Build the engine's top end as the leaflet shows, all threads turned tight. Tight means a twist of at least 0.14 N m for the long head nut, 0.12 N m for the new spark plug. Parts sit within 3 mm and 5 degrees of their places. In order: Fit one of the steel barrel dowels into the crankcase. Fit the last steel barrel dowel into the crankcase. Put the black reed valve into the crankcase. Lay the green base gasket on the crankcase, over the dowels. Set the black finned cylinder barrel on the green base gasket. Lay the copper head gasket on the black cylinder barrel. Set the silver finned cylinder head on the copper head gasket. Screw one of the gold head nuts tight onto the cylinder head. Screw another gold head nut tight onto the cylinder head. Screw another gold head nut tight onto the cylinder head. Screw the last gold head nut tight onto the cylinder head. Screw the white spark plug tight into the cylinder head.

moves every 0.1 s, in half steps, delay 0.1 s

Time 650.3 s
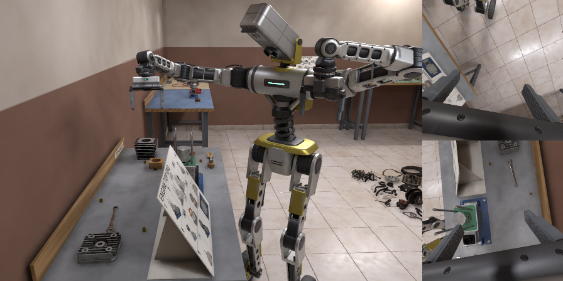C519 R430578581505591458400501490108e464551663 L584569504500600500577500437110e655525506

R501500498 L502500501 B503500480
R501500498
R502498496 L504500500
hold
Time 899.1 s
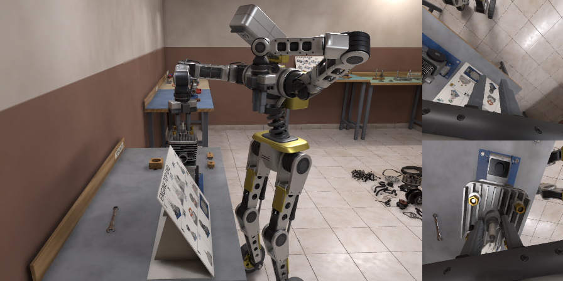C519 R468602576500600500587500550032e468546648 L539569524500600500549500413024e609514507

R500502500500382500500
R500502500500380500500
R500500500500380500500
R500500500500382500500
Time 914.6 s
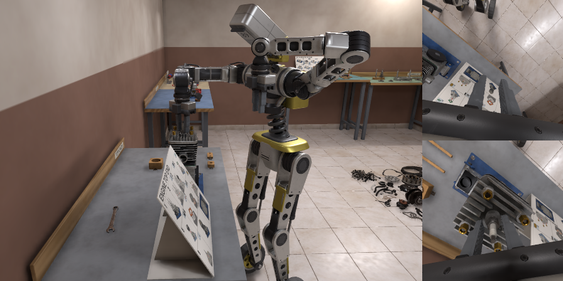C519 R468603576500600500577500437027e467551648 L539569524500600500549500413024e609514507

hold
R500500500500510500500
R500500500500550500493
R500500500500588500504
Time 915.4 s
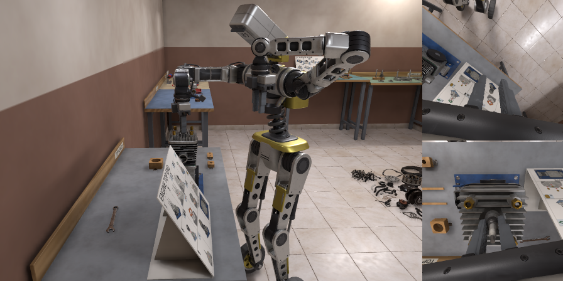C519 R468603576500600500515500401020e467551648 L539569524500600500549500413024e609514507

R499500502500610500500
R499500502500610500500
R499500502500610500500
R499500502500610500500
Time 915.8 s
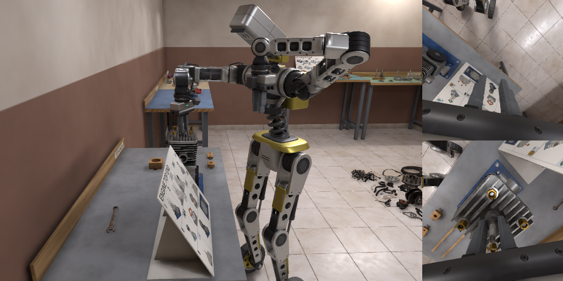C519 R468603576500600500439500420020e467550648 L539569524500600500549500413024e609514507

R499500502500610500500
R501500503500610500500e500492500
R501500503500610500500
R501500503500610500500
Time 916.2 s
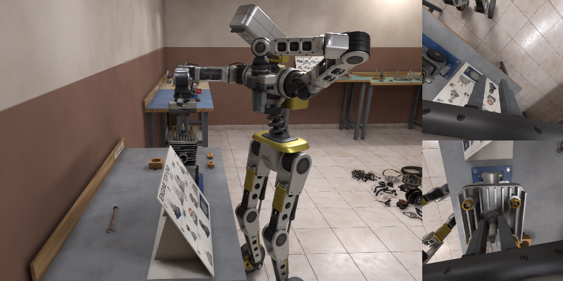C519 R468603576500600500401500488020e467550648 L539569524500600500549500413024e609514507

R501500503501610498500
R501500503501610498500
R501500503500610500500
R501500503500608500500
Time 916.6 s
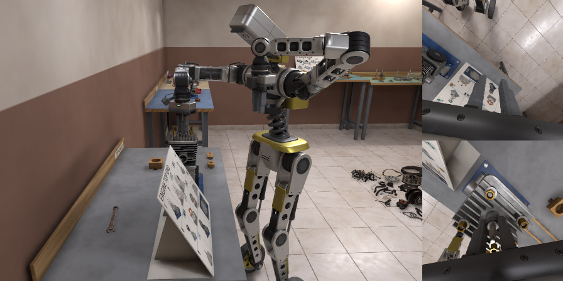C519 R468603576500600500423500564020e467549648 L539569524500600500549500413024e609514507

R501500503501608498500
R501500503501604498500
R502500501500586500500
R502500501500564500500
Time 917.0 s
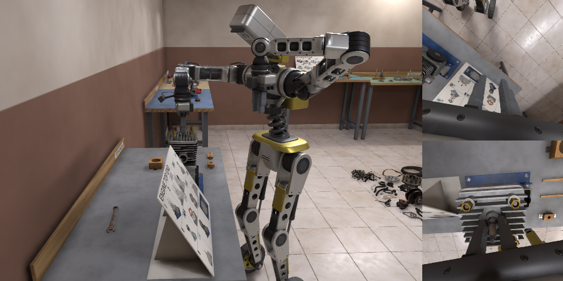C519 R468603576500600500490500599020e467549648 L539569524500600500549500413024e609514507

R502500501501554498500e501492498
R502500501500552500500
R502500501500552500500
R502500501500554500500
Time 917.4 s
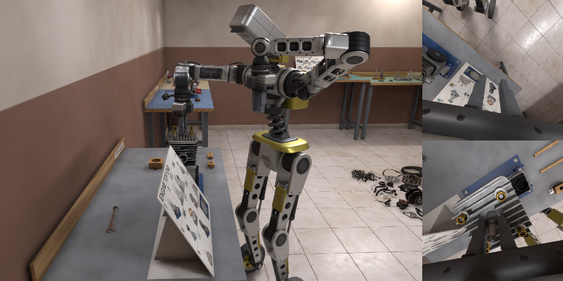C519 R468603576500600500533500594020e468547648 L539569524500600500549500413024e609514507

R502500501500554500500
R502500501501548498500
R499500502501532498500
R499500502500514500490
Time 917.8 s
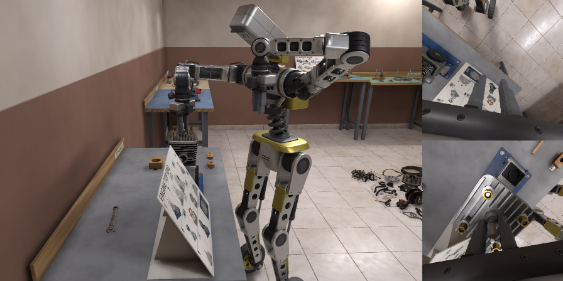C519 R468603576500600500564500577022e468547648 L539569524500600500549500413024e609514507

hold
hold
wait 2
R499500502500502500510
hold
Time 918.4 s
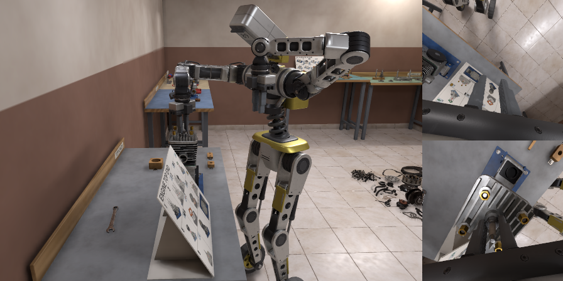C519 R468603576500600500568500574022e468547648 L539569524500600500549500413024e609514507

hold
R500500500
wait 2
R500470500
R499438502
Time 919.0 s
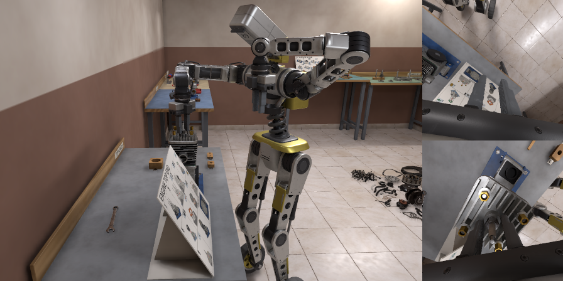C519 R468603576500600500568500573032e468547648 L539569524500600500549500413024e609514507

R495422518
R487428541
R479444566
R474462584
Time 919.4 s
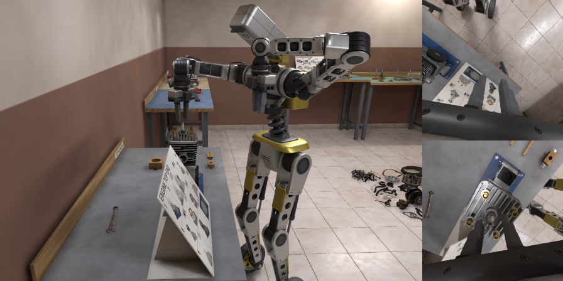C519 R467589580500600500568500573032e468541652 L539569524500600500549500413024e609514507

R472474595
R473480597502500501538
R475486598
R477490599
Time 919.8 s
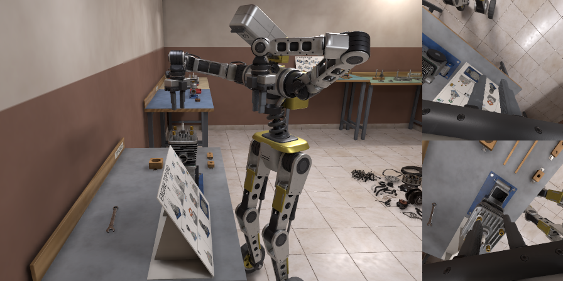C519 R461582599499600500568501573052e467539670 L539569524500600500549500413024e609514507

R478496600
R478498600
R477498599501500498500
R477496599
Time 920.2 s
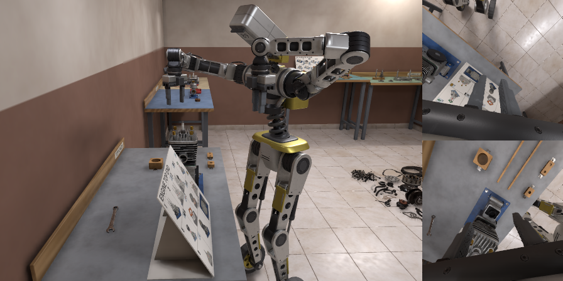C519 R456581621499600500568501573070e470541690 L539569524500600500549500413024e609514507

R476494597
R476490592e538504567
R480492576
R487494557
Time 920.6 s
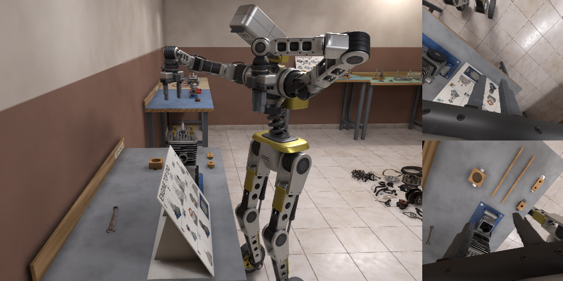C519 R451580641500600500568500573070e478544706 L539569524500600500549500413024e609514507

R492496530
R497498510
hold
hold
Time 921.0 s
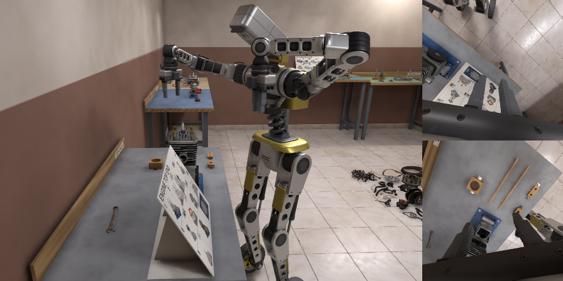C519 R450579649500600500568500573070e481544711 L539569524500600500549500413024e609514507

hold
hold
hold
hold
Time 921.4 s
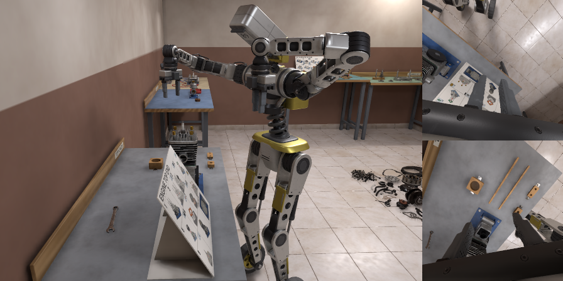C519 R450579649500600500568500573070e481544710 L539569524500600500549500413024e609514507

hold
hold
hold
hold
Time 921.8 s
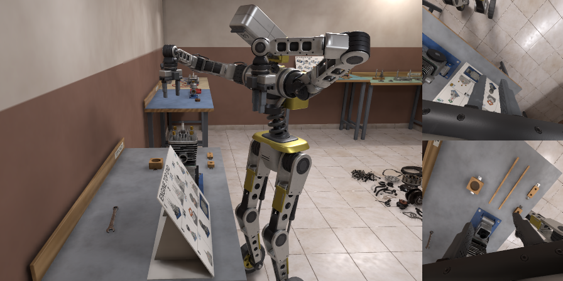C519 R450579649500600500568500573070e481544710 L539569524500600500549500413024e609514507

done
